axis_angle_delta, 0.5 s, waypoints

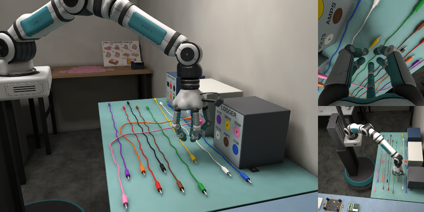R 582 -472 71, -2 -10 -99, -92 40 -3, 31, tips 0 -24 146, 23 -7 146, 14 19 146, -14 19 146, -23 -8 147. Base. Camera 235 -1131 393, 33 90 -29, 94 -35 -1

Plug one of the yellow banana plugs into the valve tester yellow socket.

position: -0.2 -3.3 -5.1; rotation: 0.01 -0.16 -0.99 4.5; gripper: 3.1; thumb: 0.0 0.0 0.0; index: 0.0 0.0 0.0; middle: 0.0 0.0 0.0; ring: 0.0 0.0 -0.1; little: 0.0 0.0 0.0
base: 0.0 0.0 0.0
